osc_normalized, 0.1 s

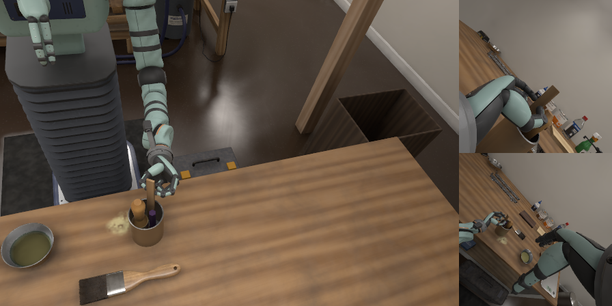R 404 22 383, 0 0 -100, 100 0 0, 81, tips 13 -10 103, 18 89 104, 3 90 105. L 640 164 149, 69 -71 14, -71 -70 -4, 7, tips 15 -24 91, 15 -51 91, 5 -38 53. Camera 1021 108 808, -53 32 -78, 33 93 16

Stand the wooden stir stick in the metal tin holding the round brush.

[0.000, 0.000, 0.000, 0.000, 0.000, 0.000, -1.00, 0.000, 0.000, 0.000, 0.000, 0.000, 0.000, 0.000, 0.000, 0.000, -0.001, 0.002, -0.028, 0.000, 0.000, 0.000, 1.00, 0.000, 0.000, 0.000, 0.000, 0.000, 0.000, 0.000, 0.000, 0.000]
